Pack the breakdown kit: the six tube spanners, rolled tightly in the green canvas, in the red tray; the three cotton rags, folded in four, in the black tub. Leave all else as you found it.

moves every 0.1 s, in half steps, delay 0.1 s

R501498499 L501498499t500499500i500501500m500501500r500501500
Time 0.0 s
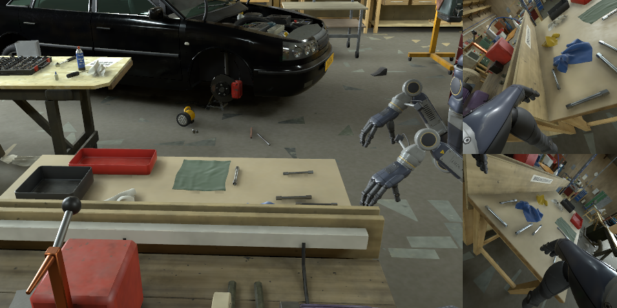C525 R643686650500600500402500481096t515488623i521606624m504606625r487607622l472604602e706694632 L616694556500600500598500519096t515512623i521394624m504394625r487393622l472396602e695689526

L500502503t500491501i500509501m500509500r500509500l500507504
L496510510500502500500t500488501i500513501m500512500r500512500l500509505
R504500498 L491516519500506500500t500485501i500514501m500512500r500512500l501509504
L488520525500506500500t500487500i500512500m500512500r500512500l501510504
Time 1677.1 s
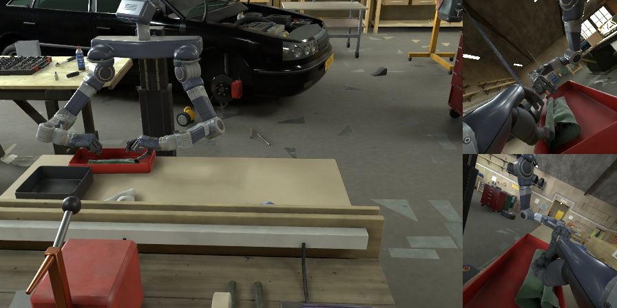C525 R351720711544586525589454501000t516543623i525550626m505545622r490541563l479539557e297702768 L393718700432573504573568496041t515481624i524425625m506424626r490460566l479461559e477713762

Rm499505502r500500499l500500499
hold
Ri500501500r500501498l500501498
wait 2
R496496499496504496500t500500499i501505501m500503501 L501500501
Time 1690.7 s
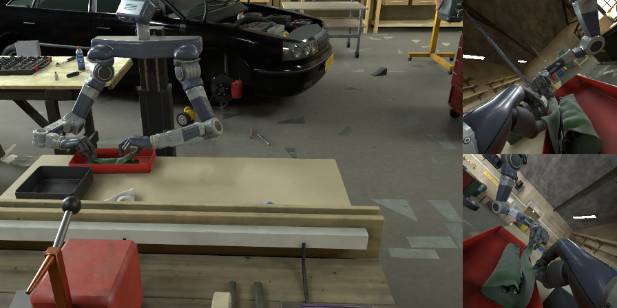C525 R348718697566574486574433495000t513539624i520548625m507549626r490542556l478542551e303710776 L383716695434574494575567499012t515467624i524440625m507440625r490460566l479461560e475712758

R500496494503496500500 L500492492503508500500
R501494496503496500500e485486484 L500490492506510500500
R500494497503496500500 L500490489506510500500
R498496496504496501500 L500490492503506500500
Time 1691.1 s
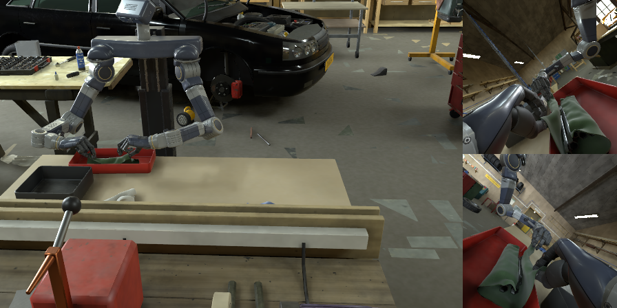C525 R348717696566574489574433495000t513539624i520548625m507549626r490542556l478542551e301707773 L383715693434575501575566497012t515467624i524440625m507440625r490460566l479461560e475709751

R500496494506496500500 L498490493
R501494496504496498500 L500490494e504488484
R501494496503496500500 L500490494
R500496497503498500500 L501492496500500500500
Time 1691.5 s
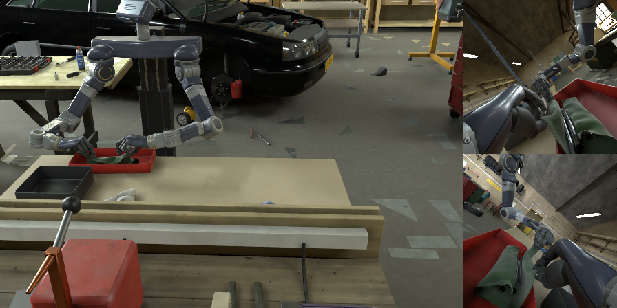C525 R348717695567574494574433495000t513539624i520548625m507549626r490542556l478542551e300705770 L383713691434575503575567496012t515467624i524440625m507440625r490460566l479461560e476707748

R501498499503498500500 L500496497
hold
L501498501
hold
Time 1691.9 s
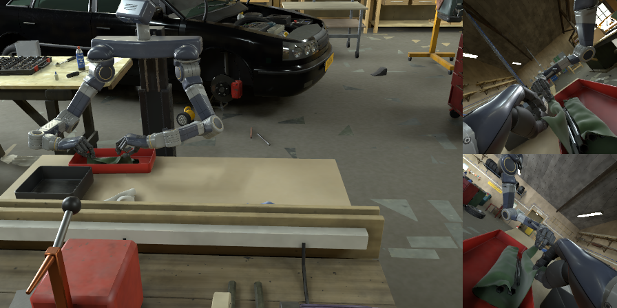C525 R348716694567574496574433495000t513539624i520548625m507549626r490542556l478542551e300704769 L383712690434575503575567496012t515467624i524440625m507440625r490460566l479461560e476706747

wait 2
L500498503t500496500i500505500m500505500
hold
Lt500496500i500506500m500505500
Lt500496500i500506500m500505500
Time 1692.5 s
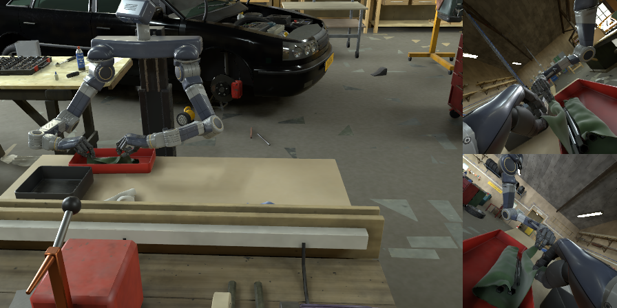C525 R348716694567574496574433495000t513539624i520548625m507549626r490542556l478542551e300705769 L383712690434575503575567496003t515463624i524445626m507445625r490460566l479461560e476706748

Lt500496500i500506500m500505500
Lt500496500i500506499m500506500
Lt500496500i499505498m500506499
L499498501t500494500
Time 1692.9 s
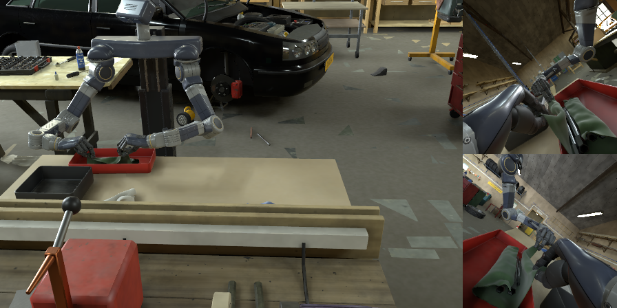C525 R348716694567574496574433495000t513539624i520548625m507549626r490542556l478542551e300705769 L383712690434575503575567496000t515462625i525450626m507449627r490460566l479461560e476706748

Lt501493498m499504498
Lt502483494i497508497m498509495r500499498l500500498
L500498503t503475489i496513495m498514492r500500497l501500497
Lt503471487i495514494m498515491r500500497
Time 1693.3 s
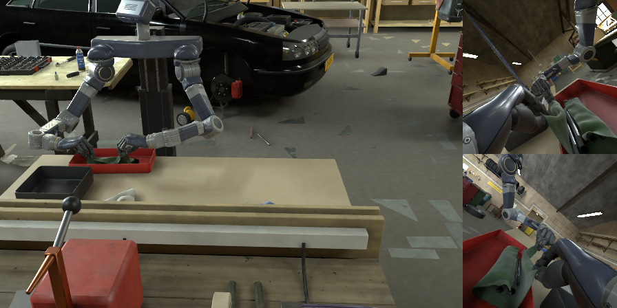C525 R348716694567574496574433495000t513539624i520548625m507549626r490542556l478542551e300705769 L382712690434575503575567496000t515461625i525451625m505451626r490460564l479461558e476706747

Lr500500497l501499497
Li493511495r500500497
L501498501r500500497l500500498
Lr500500497l500500498
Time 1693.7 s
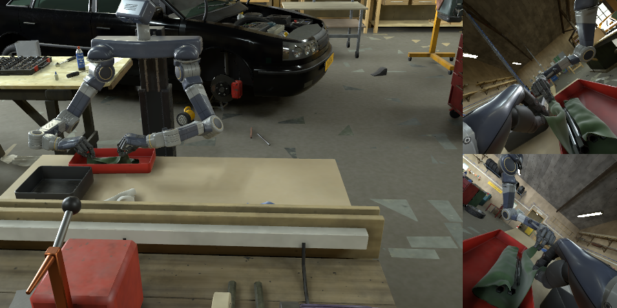C525 R348716694567574496574433495000t513539624i520548625m507549626r490542556l478542551e300705769 L382712690434575503575567496000t513460625i521451625m506452625r491460561l479460555e476706747

Li498514494m498513493l500500498
Lr500499497l500499498
Ll500499498
Lr499499498
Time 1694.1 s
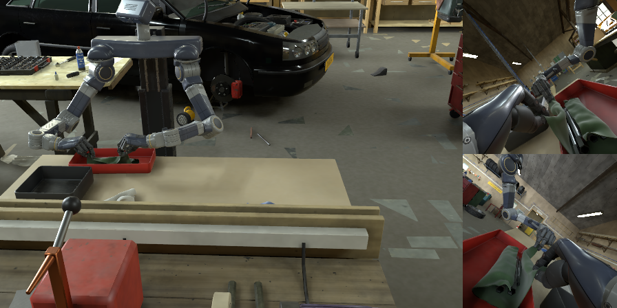C525 R348716694567574496574433495000t513539624i520548625m507549626r490542556l478542551e300705769 L382712690434575503575567496000t515460625i526453624m508452626r491459557l479459552e476706747

Li494511495r499499499l500499499
hold
Lr500498499
R500498503 L502498504
R499498504497502500500 L505498507499500501500
R500498506 L507500507497498500500
R500498506497504500500 L509498508496496502500
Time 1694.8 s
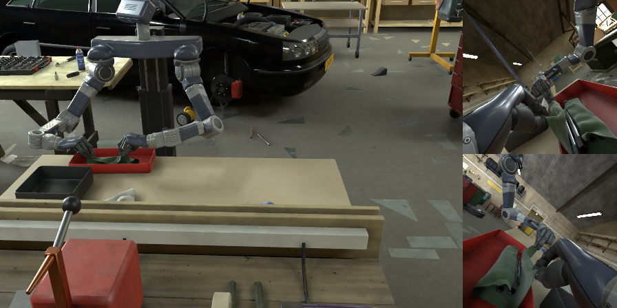C525 R348716694567574494574433495000t513539624i520548625m507549626r490542556l478542551e300705770 L383712691433574502574567495000t515460625i526453624m508452626r490457556l478459551e476707749

R499500507496504502500 L510498509496496502500
R499500507494504500500 L509500511494496500500
R500498506494504500500 L510500509
R500498506 L510498509497498500500
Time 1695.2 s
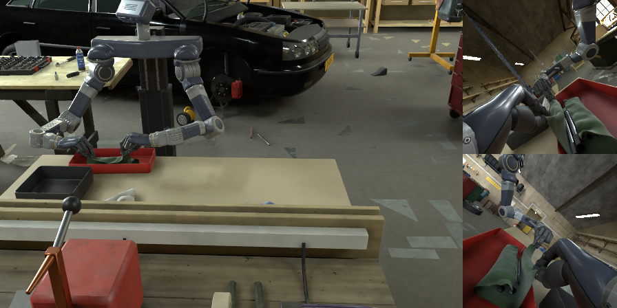C525 R348716695566574490574433495000t513539624i520548625m507549626r490542556l478542551e301707773 L385712692433574498574567495000t515460625i526453624m508452626r490457556l478459551e477709753

R497498506497504500500 L510498509497496500500
R497498506496504499500 L509500511496496502500
R500498506 L509500508m497513492
R502500504497502500500 L506498505497500500500
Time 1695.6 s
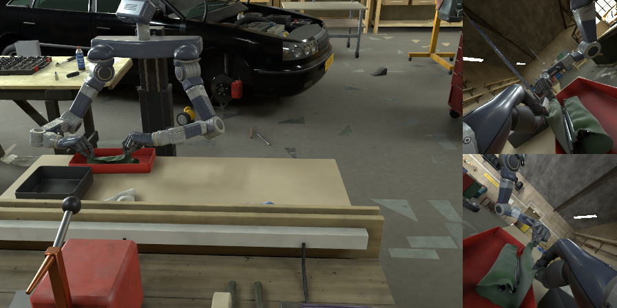C525 R347716696566574487574433495000t513539624i520548625m507549626r490542556l478542551e302708775 L387712694432573494574567496000t515460625i526453624m507452626r490457556l478459551e477711756

R500500503 L503498503
hold
hold
hold
R500500506497502500500 L503500508497496500500
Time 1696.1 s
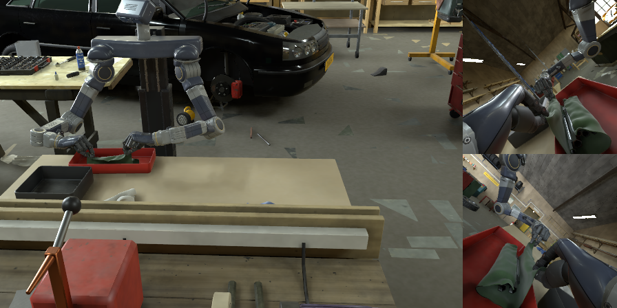C525 R347716696566574485574433495000t513539624i520548625m507549626r490542556l478542551e302708775 L387712694433574494574567495000t514460625i526454624m506452625r490457556l478459551e477711757

R500500508496504502500 L505502513494494500500
R502500513493506502500 L505502518493494499500
R502502513490508502500 L505502518492492500500
R501504514490508502500 L505504518492490500500
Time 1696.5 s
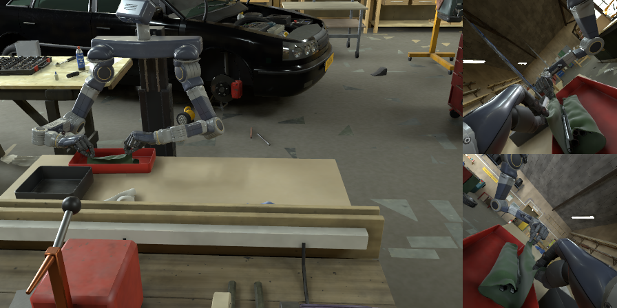C525 R347717698564573479574433495000t513539624i520548625m507549626r490542556l478542551e304711780 L388712697433573487574567496000t514460625i526454624m506452625r490457556l478459551e476714763

R501502514492506500500 L505506521492492500500e493516537
R502502513492506500500 L505506521492494500500
R502504513492508500500 L505506518492492500500
R502504513492506500500 L502506518493492499500
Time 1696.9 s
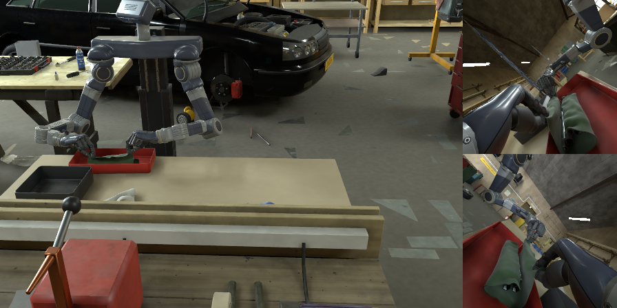C525 R347718700563572470574433496000t513539624i520548625m507549626r490542556l478542551e309715785 L389714700434572478574567496000t514460625i526454624m506452625r490457556l478459551e473718773

R502502513493506502500 L502506518493494499500
R502502513493506502500 L504506520492496500500
R502504513494506500500 L504508520493494502500
R502504513493506499500 L502510518494494500500
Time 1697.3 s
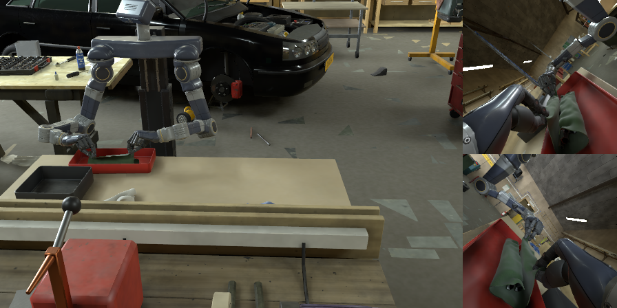C525 R347719702561571464574433496000t513539624i520548625m507549626r490542556l478542551e314717789 L389715704435570471574567496000t514460625i526454624m506452625r490457556l478459551e466722782

R500504511492506500500 L502508518493494499500
R500506511493506502500 L502512518493496499500
R502506513496506502500 L502510515494496500500
R502506510494504500500 L502510513494494500500e388496533
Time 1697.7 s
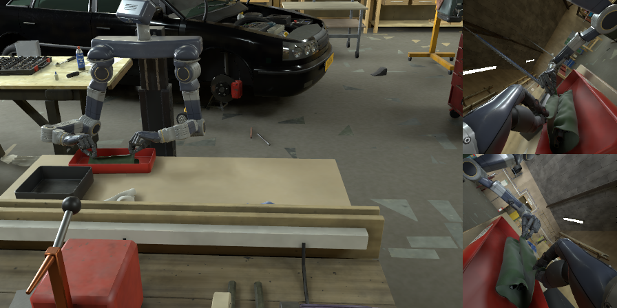C525 R347720704559569458575433495000t513539624i520548625m507549626r490542556l478542551e320720793 L389718707436568464574567496000t514460625i526454624m506453625r490457556l478459551e449724792

R502504510494504500500 L502512513496494499500e378486526
R500506511494504500500 L501512514496496499500e406482519
R500506511494504500500 L503512514496496499500e441484516
R502506510496504502500 L503514514496498499500
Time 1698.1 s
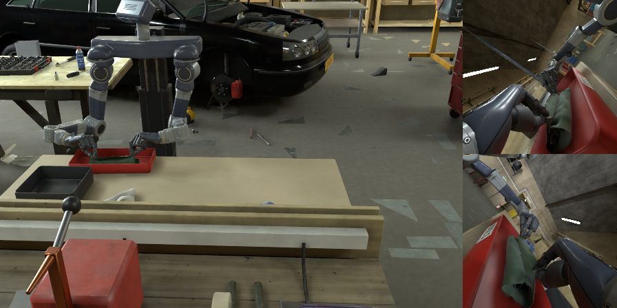C525 R347722706558567453574433496000t513539624i520548625m507549626r490542556l478542551e325721795 L389720709438567459574567496000t514460625i526454624m506453625r490457556l478459551e428720797

R503504508496504502500 L503512511497498500500
R502502507497504500500 L502510510497498500500
R500502506 L502506507497498500500
L502502504
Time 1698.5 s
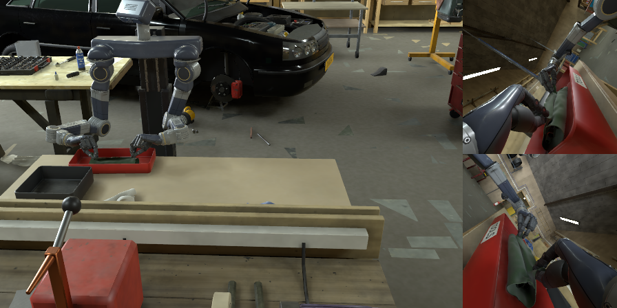C525 R347722707556566450574433496000t513539624i520548625m507549626r490542556l478542551e329722796 L389723710438566457574567495000t514460625i526454624m506453625r490457556l478459551e423718800

hold
hold
hold
hold
R501498501499500499500t504522491i500490496m498489494 L499496501501502501500t504477490i495507497m499509495
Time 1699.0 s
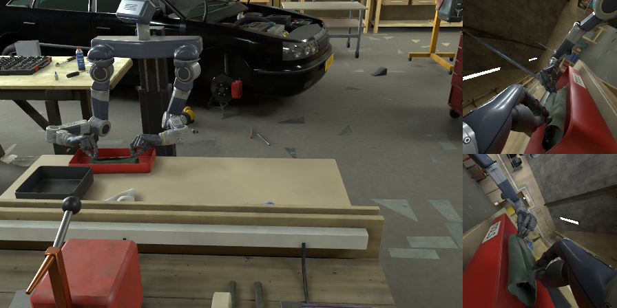C525 R347723707556566450574433495000t513539624i520548625m507549626r490542556l478542551e329722796 L389723710438566457574567496000t514460625i526454624m506453625r490457556l478459551e423718800

R500496500501498496500t503502498i503507501m500507499r500498502l501499503 L494496500504502501500t502498498i499492502m500491500r500502503l500501501
R503494500504496496500t502479501i504530503m500527500r500498505l501497505 L493496502506504503500t501522500i500472502m500472501r500501505l501502506
R506494500504496496500t501471500i502537501m500533500r500498509l500498504 L493494502504504504500t501531500i502467501m500469501r500502506l501502507
R508494500503496497500t500472500i500526498m499525499 L493494502504504504500t500529500i499471498m499477500
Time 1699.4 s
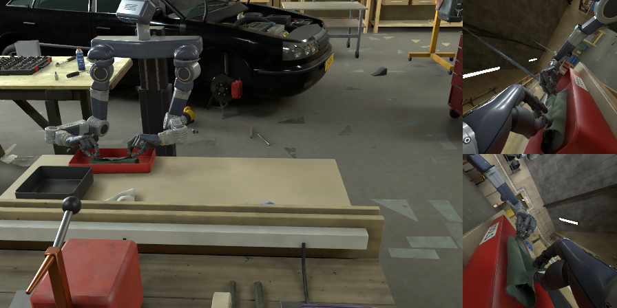C525 R348722706559565453572431496035t515523625i524572628m507573627r490540561l479539555e327722795 L388722710436566460573568496031t515477625i525431627m507429626r490459561l479461556e426719799

R507494501504496498500t500486499i499512497m499512498l500500502e482496499 L493494502504504504500t500514499m499486499r500500502l500500503
R507494504506496497500 L494494503504504504500m500493499r500500502l500500502
R506494505504496496500t500499500m500501500 L493494505504504504500r500500502
R506494505503496497500l500500502 L495494506504504504500r500500502
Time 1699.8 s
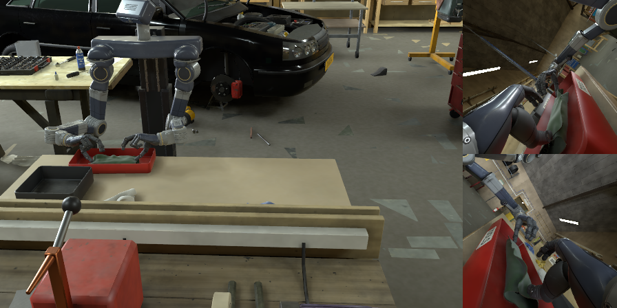C525 R349721707562565457571430496060t515509624i524584625m506585625r490540566l478539557e324721795 L386721711433566465571570497060t515491624i524416625m507416625r490459564l479461559e428720797

R506494505503496497500 L497496506503504503500r500500502
R505494507504496496500 L499496504503504503500
R505494507504494496500l501500501 L499494504504506504500
R506494505504494496500 L499494504504506504500
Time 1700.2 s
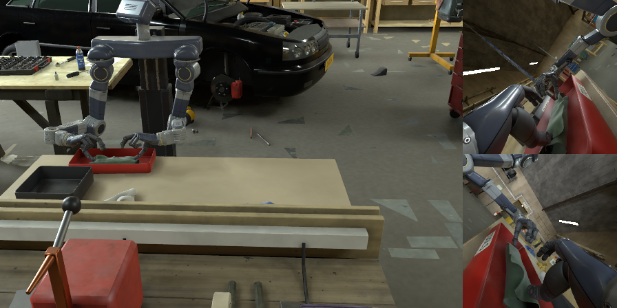C525 R350720708566565461569428496060t515509624i524584625m506584625r490540566l478539559e323721794 L385720712430565469569572496060t515491624i524416625m507415625r490459566l479461560e431721796

R506492505504496496500 L499496504504504504500
R505492507503496497500 L497494506504504504500
R505494507503496497500 L497494506503504503500e505502494
R506494505504496498500 L499494504504504501500e510502493
